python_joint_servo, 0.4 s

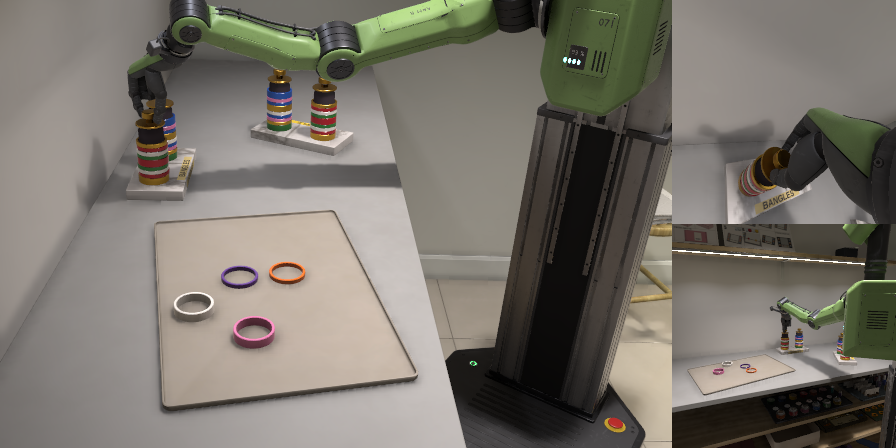R joints 50 50 51 -89 55, 495 -693 960, 0 0 -100, -3 -100 0, 18, tips 17 25 124, 14 70 125, 7 44 69, -10 42 62. Torso joints 657. Base. Camera 1401 348 1450, -74 -49 -47, -57 82 5
arm.servo_j([0.875, 0.880, 0.884, -1.554, 0.959])
arm.gripper.move(0.018)
arm.move_thumb(0.017, 0.025, 0.124)
arm.move_index(0.014, 0.070, 0.125)
arm.move_middle(0.007, 0.044, 0.069)
arm.move_ring(-0.010, 0.042, 0.062)
torso.move(0.657)
base.move(0.000, 0.000, 0.000)

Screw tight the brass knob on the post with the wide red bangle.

arm.servo_j([0.876, 0.881, 0.883, -1.553, 0.959])
arm.gripper.move(0.007)
arm.move_thumb(-0.002, 0.033, 0.124)
arm.move_index(0.032, 0.063, 0.125)
arm.move_middle(0.007, 0.044, 0.068)
arm.move_ring(-0.010, 0.042, 0.061)
